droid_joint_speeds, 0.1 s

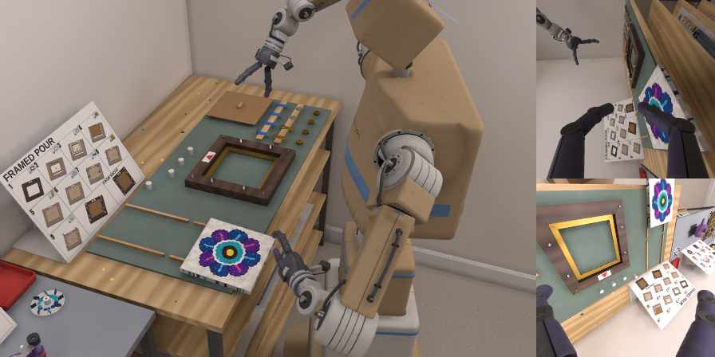R joints -7 116 -15 112 -21 27 69, 386 -418 1088, 41 45 -80, 38 71 59, 126, tips 0 -101 127, 0 102 129. L joints 40 54 -117 110 38 15 38, 276 99 942, 42 -89 -14, -6 13 -99, 33, tips 0 25 146, 0 -25 146. Torso joints 589. Base. Camera 232 1118 1937, 5 -79 -61, -100 -7 1

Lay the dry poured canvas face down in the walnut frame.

[0.49, -0.70, -1.13, -0.03, 1.04, -0.10, 0.30, 0.00, 0.000, 0.000, 0.000, 0.000, 0.000, 0.000, 0.02, 0.02, 0.00, 0.05, -0.02, -0.02, -0.01, 0.73, 0.000, 0.000, 0.000, 0.000, 0.000, 0.000, -0.012, 0.000, 0.000, 0.00]
